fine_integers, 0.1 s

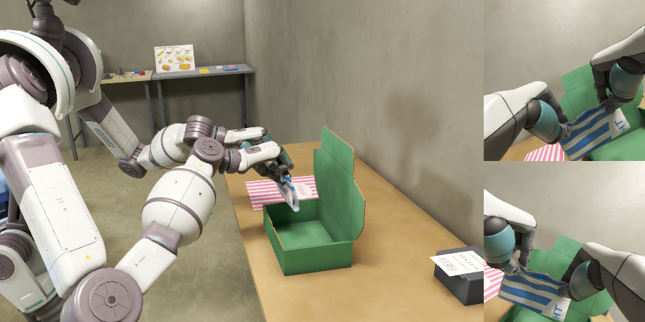R 650 -67 213, 58 20 -79, 81 1 59, 0, tips 20 47 155, 25 67 156, 8 55 83. L 645 50 212, 59 -18 -79, -81 -2 -59, 0, tips 21 -45 154, 25 -64 155, 9 -56 79. Base. Camera 400 -1090 666, 12 93 -36, 99 -15 -5
65011,-6699,21262,18424,19949,8208,0,2031,4729,15477,2463,6671,15562,845,5510,8333,64477,4990,21155,-18714,19562,-8104,0,2115,-4462,15407,2509,-6394,15491,875,-5565,7863,0,0,0

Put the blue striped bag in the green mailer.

65022,-6628,21259,18423,19948,8197,0,2167,5690,15231,2589,5712,15275,849,5510,8257,64461,5032,21167,-18719,19565,-8112,0,2212,-5806,15024,2712,-5173,15085,877,-5611,7904,76,-2311,1
